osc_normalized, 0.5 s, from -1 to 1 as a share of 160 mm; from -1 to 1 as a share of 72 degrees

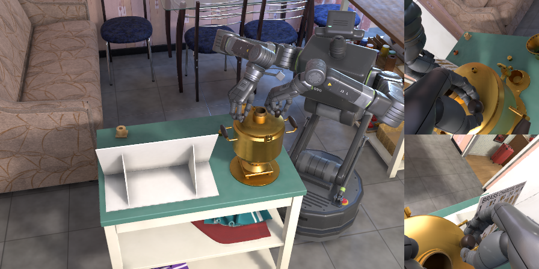R 616 -160 996, 0 1 -100, 97 -24 -1, 19, tips 15 29 124, 24 63 125, 6 63 125, -10 43 56, -22 42 51. L 520 -64 996, 0 -1 -100, -28 96 -1, 18, tips 15 -30 125, 24 -64 125, 6 -63 126, -10 -43 56, -22 -42 51. Base. Camera 1799 414 1975, -66 -41 -63, -54 84 0

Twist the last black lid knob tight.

[-0.005, 0.002, -0.004, 0.001, 0.001, 0.659, 0.39, -0.004, -0.051, 0.007, 0.003, 0.042, 0.004, 0.000, 0.043, 0.005, 0.000, 0.000, 0.000, 0.000, 0.000, 0.000, 0.006, 0.000, 0.001, 0.004, 0.003, 0.657, 0.36, -0.003, 0.067, 0.008, 0.004, -0.050, 0.004, 0.001, -0.060, 0.007, 0.001, -0.004, 0.007, -0.003, -0.005, 0.006, 0.000, 0.000, 0.000]
